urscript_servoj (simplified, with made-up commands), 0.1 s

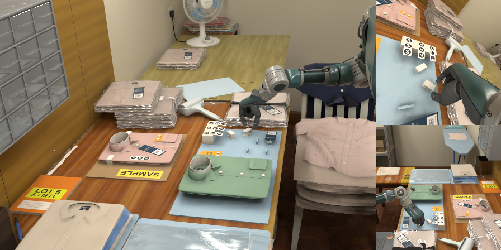R joints -2 49 -13 114 15 -75 59, 463 -328 41, 0 0 -100, 87 -49 0, 16, tips 15 26 124, 15 68 125, 6 44 74, -10 40 66, -21 39 60. Torso joints 732. Base. Camera 252 1229 796, 25 -87 -43, -97 -25 -7
servoj([-0.0365, 0.8487, -0.2338, 1.9979, 0.2558, -1.3016, 1.0370])
rq_move(214)
set_thumb([0.015, 0.026, 0.124])
set_index([0.015, 0.068, 0.125])
set_middle([0.006, 0.044, 0.074])
set_ring([-0.010, 0.040, 0.066])
set_little([-0.021, 0.039, 0.060])
set_torso([0.732])
set_base([0.000, 0.000, 0.0000])

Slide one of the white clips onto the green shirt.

servoj([-0.0401, 0.8297, -0.2467, 1.9660, 0.2330, -1.2733, 1.0390])
set_index([0.015, 0.069, 0.126])
set_middle([0.006, 0.043, 0.075])
